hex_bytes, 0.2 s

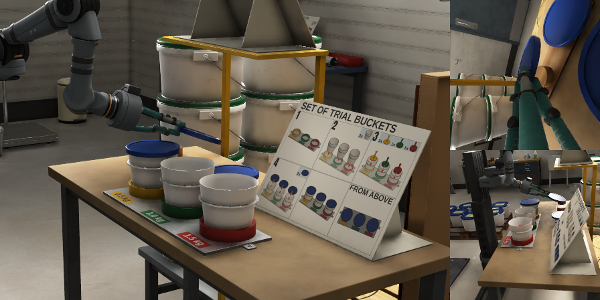R -123 451 2033, 82 34 46, 28 46 -84, 20. Base. Camera 606, 1 25 97, 100 -2 0

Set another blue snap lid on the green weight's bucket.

91A97566381E878812E89800800800
